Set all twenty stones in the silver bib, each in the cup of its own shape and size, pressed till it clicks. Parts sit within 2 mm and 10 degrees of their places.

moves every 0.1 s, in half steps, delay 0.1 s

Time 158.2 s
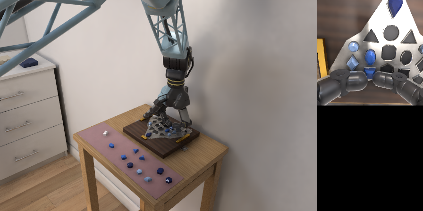C529 R515633451499600501430499572006t500484654i530619662m500514661r470615665e485491366

R485484486498498499500t500500499m500500499r500501500
R458482463498494499500t500499499m500501500
R433486439498488499500t500497500i500502499m500504500r500503498
R407498417498484499500t500495502i500504497m500506500r500506495
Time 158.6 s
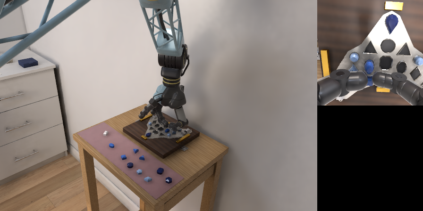C529 R509631445500600500428500570006t500484654i530619662m500514661r470615665e483486365

R395504406500484500500i500504497r500507494
R399510409500484500500t500497502i500503497r500507494
R413518422499486502500t500498502i500503497
R441520448499490502500i500503497r500503497
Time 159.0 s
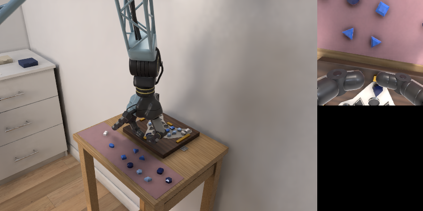C529 R488632427501600501420500561016t500480656i530621660m500519660r470622659e475471359

R468516473i500505496
R489508492r500501499
Ri500503497
hold
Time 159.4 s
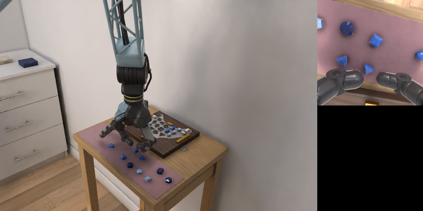C529 R482635421500600501419500558017t500479658i530625657m500519661r470624657e471468359

R501500498
hold
hold
R500506500500498500500
R498510499
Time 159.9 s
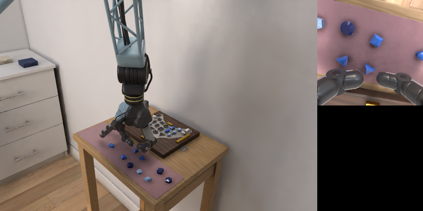C529 R482635421500600500419500558017t500478658i530625657m500519661r470625657e472468359

R500514500
R500514500t500502500m500498499
R500510500t500501500i500499501r500499501
R500506500i500496504m500498499r500496504
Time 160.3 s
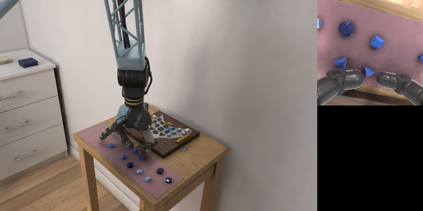C529 R482638421500600500418500557017t500479658i530625657m500519660r470625657e472470360

Ri500501500m500499500r500501500
Rt500501500i500498502m500499500r500498501
Ri500501498r500502498
Rt500504500m500496500r500502498
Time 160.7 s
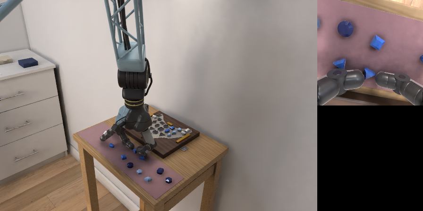C529 R482638421500600500418500557014t500480658i530623659m500517660r470621660e472471361

Rt500505500m500496500
Rm500495500
Rt500499500m500500501
Rt500500499i500504497m500498499r500501499
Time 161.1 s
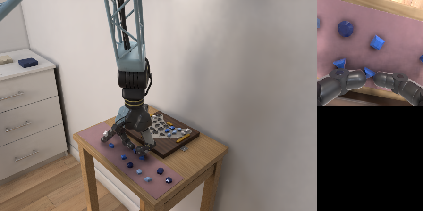C529 R482638421500600500418500557009t500482658i530619662m500515661r470622660e472471361

Ri500502498r500499500
R500502500t500502499i500501499m500497498r500499501
Rm500498499
Ri500496503r500502499
